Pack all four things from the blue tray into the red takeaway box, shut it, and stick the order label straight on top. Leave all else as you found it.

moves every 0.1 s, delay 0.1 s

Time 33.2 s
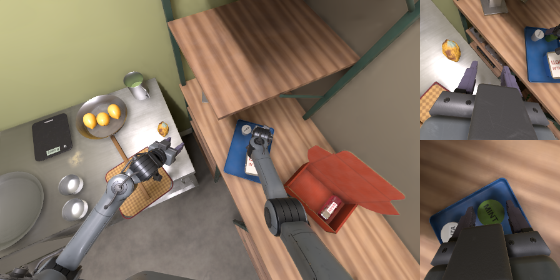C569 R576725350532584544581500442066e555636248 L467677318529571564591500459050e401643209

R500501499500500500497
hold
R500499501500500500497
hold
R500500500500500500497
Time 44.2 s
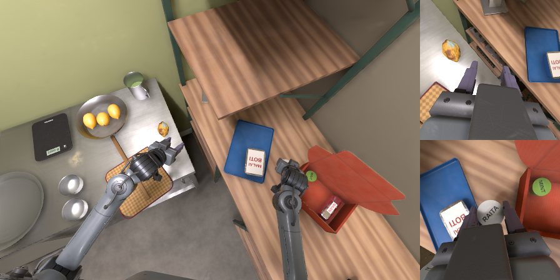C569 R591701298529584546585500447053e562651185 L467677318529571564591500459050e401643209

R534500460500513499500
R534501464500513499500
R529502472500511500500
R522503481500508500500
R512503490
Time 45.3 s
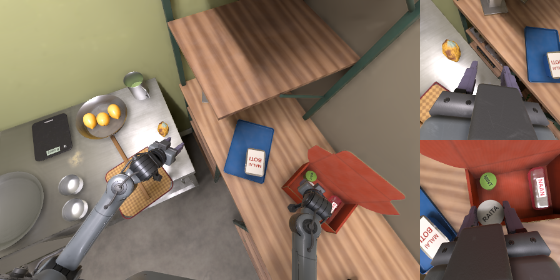C569 R612701275541584537567500426053e559647172 L467677318529571564591500459050e401643209

R500524501
R500532501500500500500
R500535500
R500532500
R500527500
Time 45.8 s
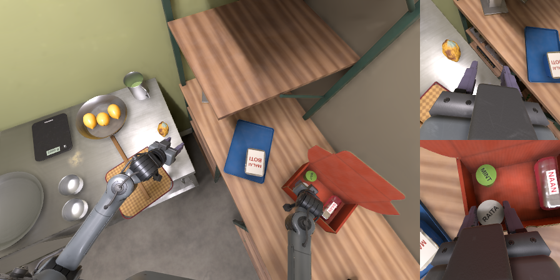C569 R612715276541584537567500426053e557648175 L467677318529571564591500459050e401643209

R500520499
R500514499500500500508
R500508500
hold
hold
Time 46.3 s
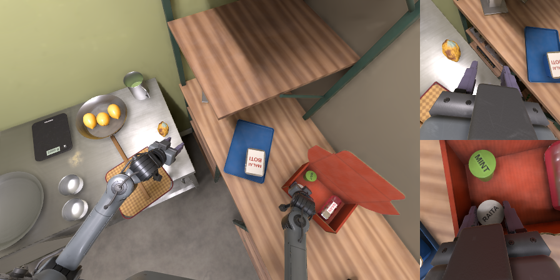C569 R612725275541584537567500426055e557649177 L467677318529571564591500459050e401643209

hold
hold
R499487500
R499473499
R499463499
R499460499
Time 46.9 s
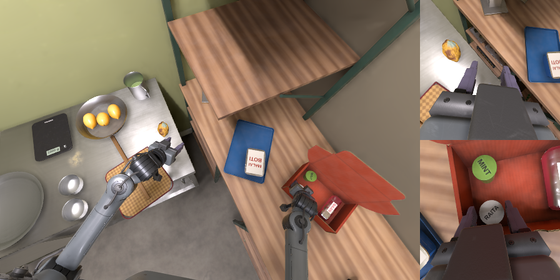C569 R612719275541584537567500426061e557649175 L467677318529571564591500459050e401643209

R499464499
R500473499
R500486499
R499496500
hold
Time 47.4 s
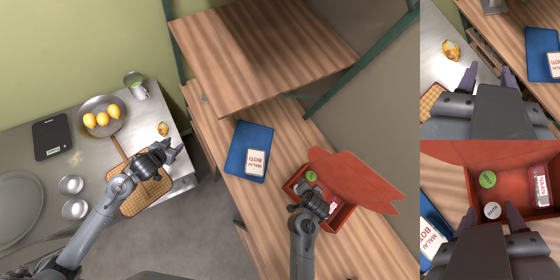C569 R611703275541584537567500426061e558647172 L467677318529571564591500459050e401643209

hold
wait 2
R501500500
R502500500
hold
hold
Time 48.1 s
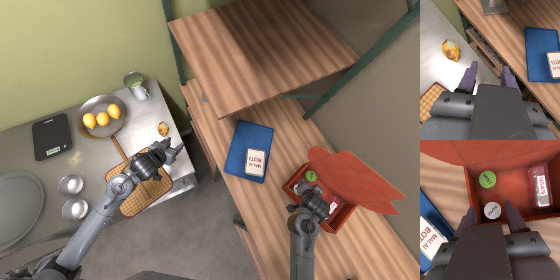C569 R612703275541584537567500426061e558647172 L467677318529571564591500459050e401643209

hold
B499496497
B497487488
B494473476
B492460464
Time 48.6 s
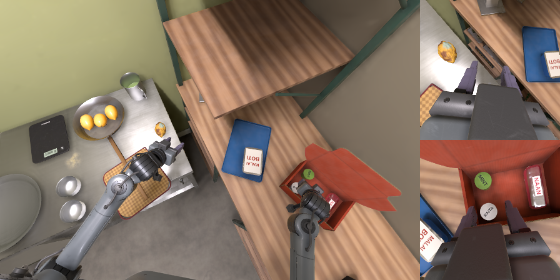C569 R608705265541584536567500425061e554650163 L464679309529571564591500458050e396645199

B489451456
R502499500 B487445450
B487442448
B487444449
B488450454
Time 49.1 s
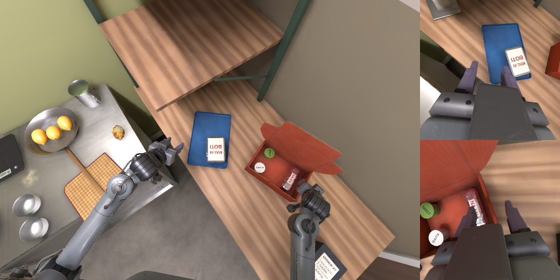C569 R616702273541584536566500425061e558647173 L472676319530571564591500458050e400642210

B490458462
B494470473
B497483485
hold
hold
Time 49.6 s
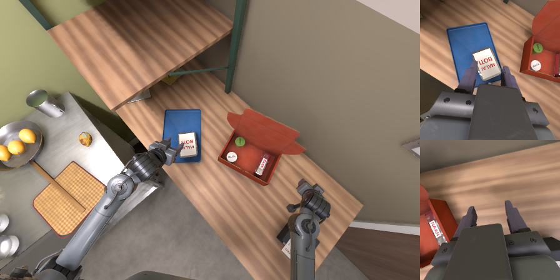C570 R611702270540584537568500426061e557647167 L466677313528571565592500460050e400643203

hold
hold
hold
hold
hold
R488500507500497501473 L500504502499499499484
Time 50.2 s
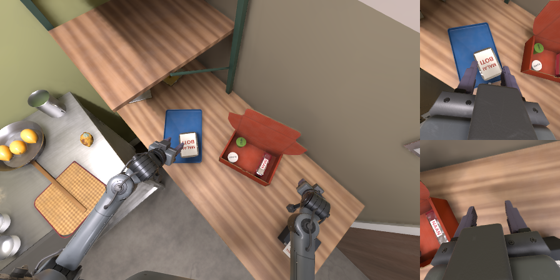C570 R610703270540584537568500426061e558647167 L465677313528571565592500460050e400643202

R475500514501494503500 L499507503498497497500
R464500520501493505500 L498508504498496496500
R457500524501491506500 L498509504497496496500
R454499526502490505500 L498510505497496496500
R453499526502490505500 L498512506497496495500
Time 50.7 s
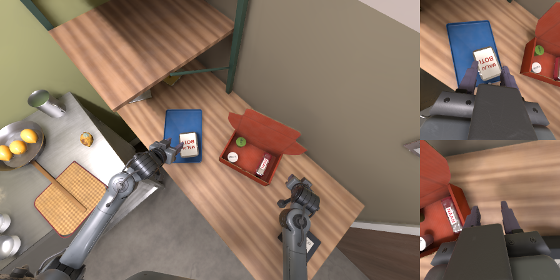C570 R596703279531585542575505434038e555648170 L465681314529572563593494465040e402644203

R453500525501489506500 L498513506496495495500
R454499525501489506500 L498514506496495495500
R454499525502490506500 L499514506496494494500
R453499525502490506500 L498514505496494494500
R453499525501490506500 L498513506496495495500
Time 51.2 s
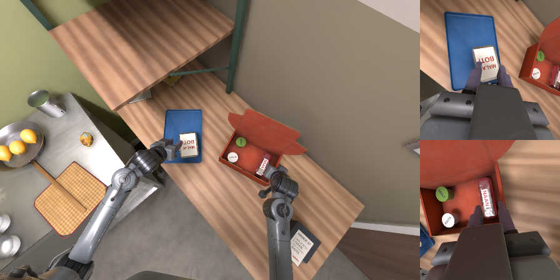C570 R570702292513586549586515450034e548649177 L464688317530573561595482475034e407646204

R454499525501490506500 L497513507496495495500
R454499525502490506500 L498513507497495494500
R453499524502489506500e489500520 L498514505497494494500
R453499524501489506500e497501521 L498514505496494495500
R454499524501490506500e502501522 L499513507496495495500
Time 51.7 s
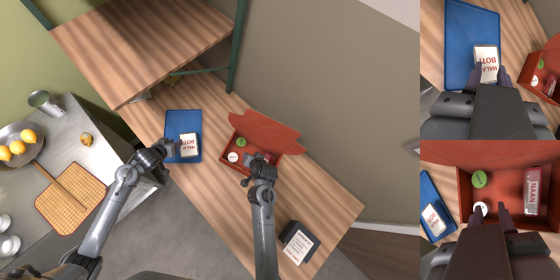C570 R544702306493585552591526469034e541650188 L463696321532574559595471486034e412648206

R453501524502490506500e502501523 L498513507496495494500
R453504522502490506500e501500525 L497514506496495494500
R453506520501489506500e503499527 L498514505496495495500
R453507520501489506500e506498530 L498513506496494495500
R453510520502490506500e506497532 L498513506496494495500
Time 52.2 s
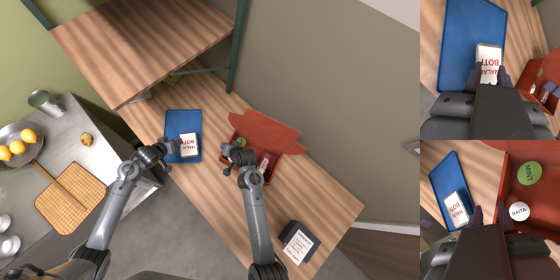C570 R518703319474582550592537487034e543650202 L462703324534575557592460498034e417649209

R453512518502490506500e504494534 L498512506497495495500
R453513517502490506500e505492537 L498510505497496496500
R455512517501490506500e506489541 L499509503498497496500
R465510514501492505500e505488537 L500507503498497497500
R475507510501494504500e502489528 L499506503498497497500
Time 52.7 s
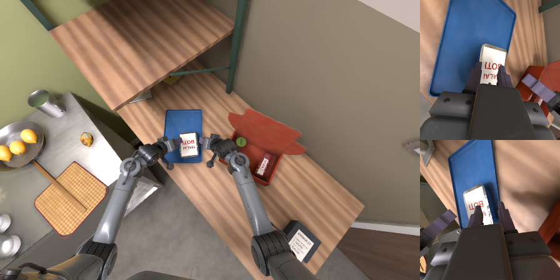C570 R492710329456577546588546506034e545646221 L461709327536575556587452509034e420650212

R487504504e501494515 L499504502
R496501501500499501500
hold
hold
hold
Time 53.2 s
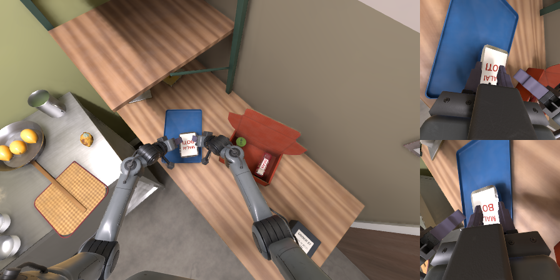C570 R485711331451575544586550511034e546643229 L461711328536575555586450512034e421650213

hold
R499501500 L499500500
hold
R499500501 L499500500
hold
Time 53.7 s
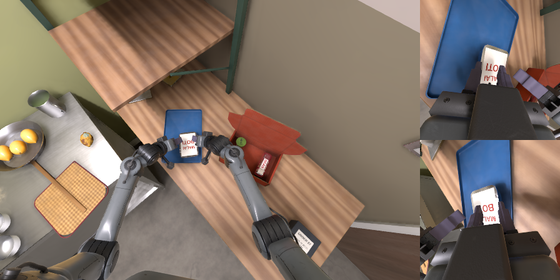C570 R484712331451575544586550511034e546643229 L460711328536575555586450512034e421650213

R500500500
hold
R499505499 L501506500
R497514499 L504515501
R496519499e501495511 L505520501
R498519500e503494513 L504520501
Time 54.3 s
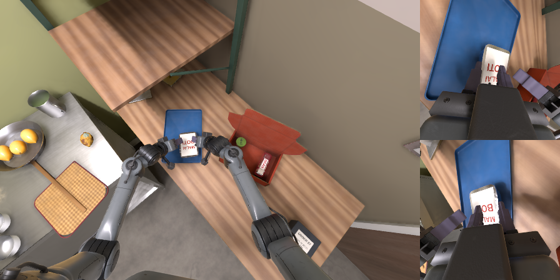C570 R484715331451575544586550511034e545642230 L461714328536575555586450512034e422650214

R498516500 L504516501
R495510499 L506511500
R493506498 L506507500
R493502499 L507503501
R494500500 L506500501
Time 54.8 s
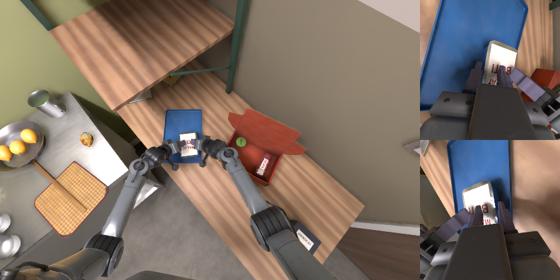C570 R481722331451575544586550511034e544640235 L464722328536575555586450512034e424651216

hold
R497499499500499501500
R497499499
hold
R497494500 L503494500
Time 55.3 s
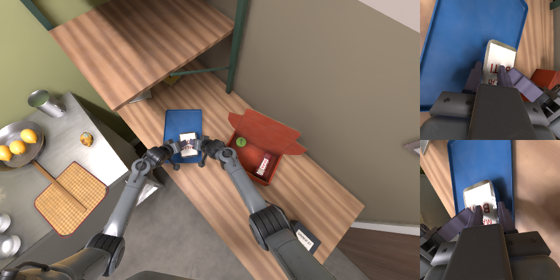C570 R480722331451575544586549512034e543639236 L465722328536575555586451512034e425651216

R497483500e507505493 L502483500
R498474499 L502473501
R498469499 L502469501
R498468499 L502468501
R498467500500500501500 L502467500
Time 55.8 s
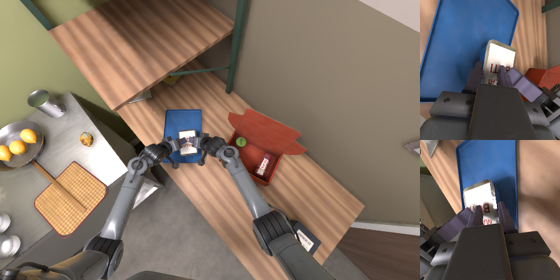C570 R480712331451575544586549512034e547642231 L465712329536575555586451512034e424651214

R503468499500501501500 L508468500500502499500
R511470496500503501500 L516471499500503499500
R522478493500505501500 L527477497500505499500
R532489490500507501500 L537488494500508499500
R539497489500508501500 L543496494500510499500
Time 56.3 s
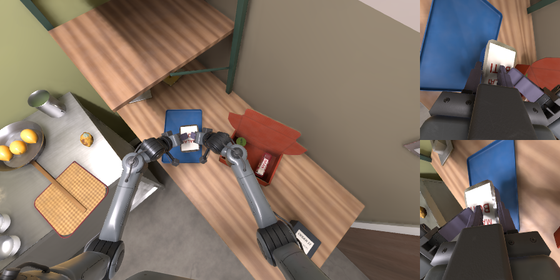C570 R486697329453575546587549507034e550646224 L470697328538576554587451509035e425651214

R541499489500509501500 L545499494500510499500
R540500489500509501500 L545500494500510499500
R540501488500509501500 L545500493500510499500
R541501488500509500500 L546500492500510499500
R541500489500510500500e517502477 L546500493500510499500
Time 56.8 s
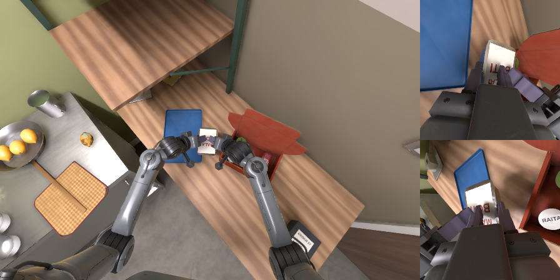C570 R508696323461575553586550493034e559650210 L493697325547576546587451493035e432651219

R540500489500510501500 L545500493500510499500
R540500489501509501500 L546500493500510499500
R540501489501509501500 L546500492500510499500
R540501489500509501500 L546500492500510499500
R540500489500509501500 L546500493500510499500
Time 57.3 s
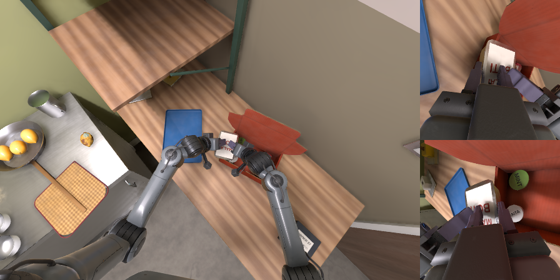C570 R531697317472575560584550477034e567651198 L516697321554576537584450478035e440650226

R540500489500510500500 L546500493500510499500
R540500489500510500500 L546500492500510499500
R540500489501509501500 L545500491500510499500
R537500491501508501500 L542499492500509499500
R530500492500507500500 L535499493500507500500
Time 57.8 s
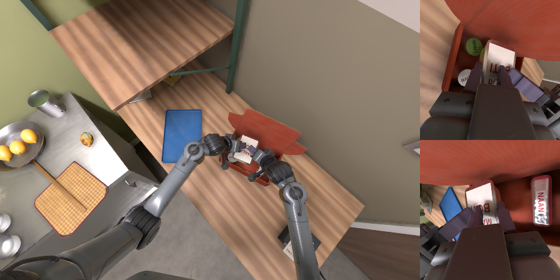C570 R554698311482575563578550463034e572650188 L540698318560575527579450463034e451647236

R519500495500505500500 L524499495500505500500
R508499498 L511499497
R500499500
L502499499
hold
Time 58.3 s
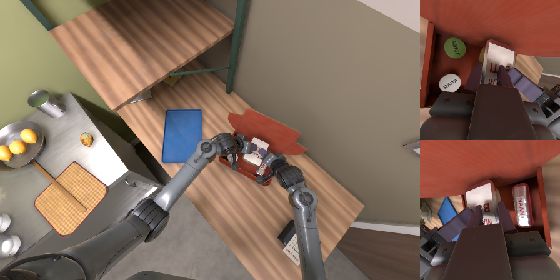C570 R564698309488575564575549457034e573650184 L550698316561576522576451458034e457645239

L503499499500501499500
R498504500500500500500 L502505498499501498500
R498512499499500498500 L502514497498500497500
R498520498498499496500 L501522497497500495500
R497524500498499495500 L501526498497500494500
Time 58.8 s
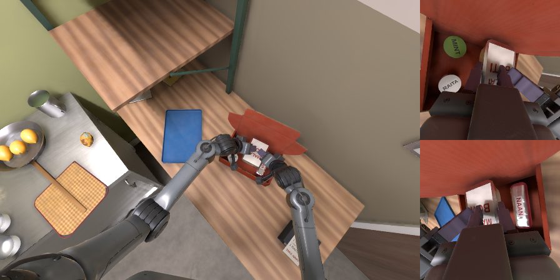C570 R564702308490577563577547456034e573650184 L550702316563574521575448458034e457645240

R496523502498500496500 L500525500497500494500
R496519502499500497500 L499521500
R493514504 L497515501499500497500
R490510505500500500500 L494510503
R488508506500500502500 L492507505500501501500
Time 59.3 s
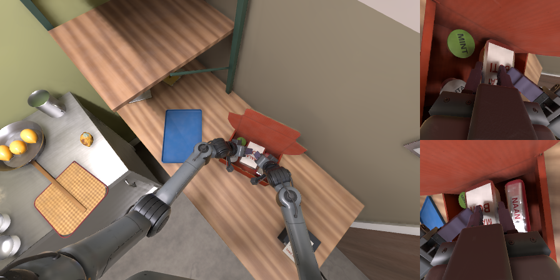C570 R562712309494579561579541455034e573650187 L548714316569570519571442460035e458643243

R490508506502500504500 L493506504502501503500
R493509505503500505500 L496507502503500504500
R494511502503500505500 L498508500502500504500
R496509501503499505500 L500507500502500504500
R498507500 L502505500
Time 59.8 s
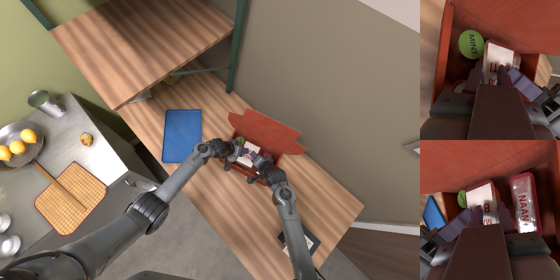C570 R558718311489577563576547456034e571651190 L545718318564574521575448458034e457643245

R501505499501500502500 L505504497501500501500
R502504498e505500499 L506503497
R502504498 L506504496
R501505499 L505505498
R499504501 L503504499
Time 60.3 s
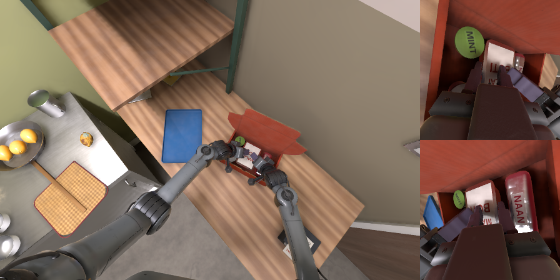C570 R560721310488576564575549456034e572650189 L546721317562575523576451458034e458642245

R498502501 L502502499
hold
hold
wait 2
R500498500 L499498500
R502497498 L497496501
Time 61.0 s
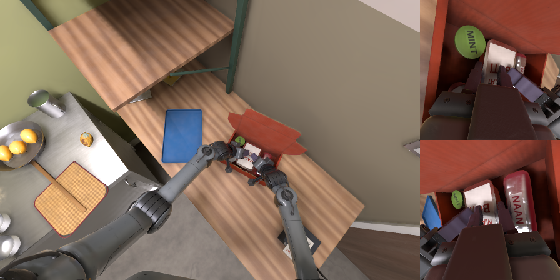C570 R560722310488576564575549456034e572650190 L546722317562575523576451458034e459642245

R505494497 L494492503
R507490496 L493487504
R507482496 L494476504
R506474497 L495466504500501500536
R505466497501499499500 L491461507502503501500
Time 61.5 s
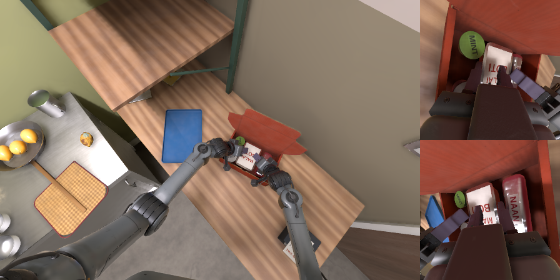C570 R563717308487575565575550457034e574650187 L544715319562575522576450457034e455644243

R507461495501498498536 L487461511506506503500
R515467489501494494500 L481472516510509504500e481499511
R525478482501491489500 L476484520512511505500
R529485478501489487500 L474489521513513506500
R530489478502489487500 L476489521513513505500
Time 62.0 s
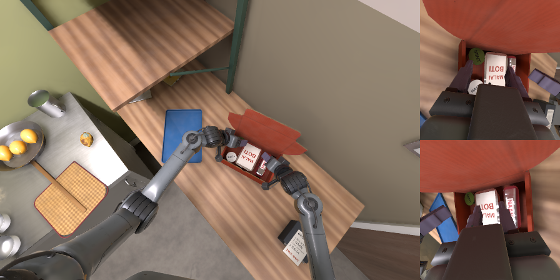C570 R570700303489575565583543464043e581647179 L535699326560576525572462442070e447644246

R530489483502489487500 L479486522513512505500
R529488488501489488500 L482485522513512506500
R528487495501489487500 L486482523513512506500
R528485501502489487500 L489481523513512505500
R527484507502489488500 L493483519511510504500
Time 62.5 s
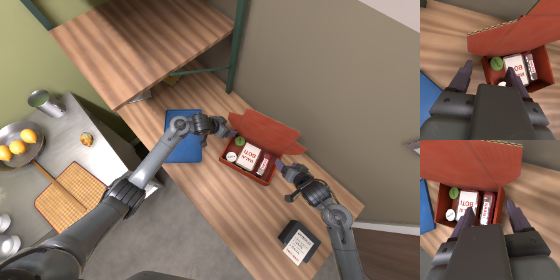C570 R586693295494575565597521485070e596639172 L524691338559575530558487420070e437640255

R526483511502489488500 L497487514508507503500
R521486512501491490500 L500492507504504502500
R514490510500494493500
R507494506500497496500 L499500500
hold
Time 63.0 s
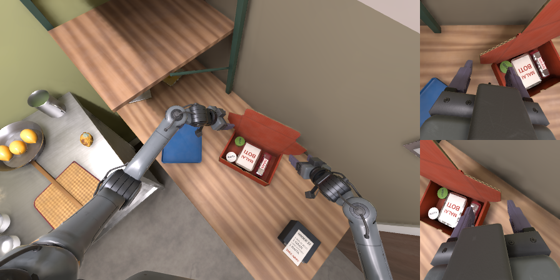C570 R598685300497575567600501503070e607634176 L522685344558574532548500412070e435637261

hold
hold
R499504509 L508504504
R498508518 L516508507
R496509521 L520508507
